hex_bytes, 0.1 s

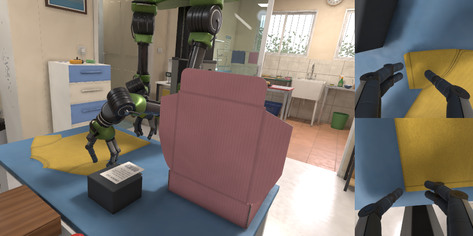R -128 393 1025, 0 100 0, -81 0 59, 43, tips 0 -31 145, 12 30 146, -12 30 146. L -236 391 732, 0 100 1, -96 0 27, 43, tips 0 31 145, 12 -30 147, -12 -30 147. Base. Camera 1188, 2 28 96, 100 -8 0

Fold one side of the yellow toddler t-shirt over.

8077FD80B800800800A6E80080080080080080080080080080A80280E800800800A73800800800800800800800800800800800800
